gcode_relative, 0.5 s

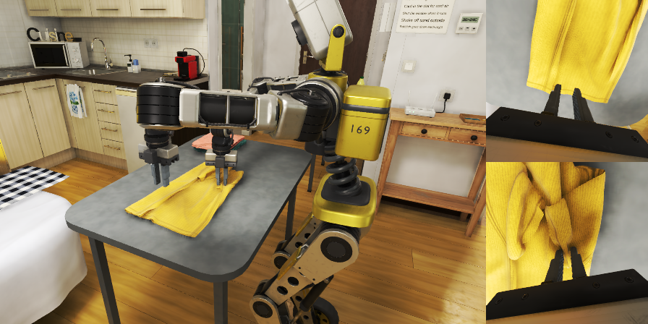R 377 -23 20, 0 1 -100, -95 -31 0, 15. L 466 206 112, 0 0 -100, -100 3 0, 23. Base. Camera -72 853 545, 35 -84 -41, -92 -39 2

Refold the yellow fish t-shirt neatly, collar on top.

T1 G91 G1 X0.0 Y-0.1 Z-0.5 A0.0 B0.0 C0.0 S3.3
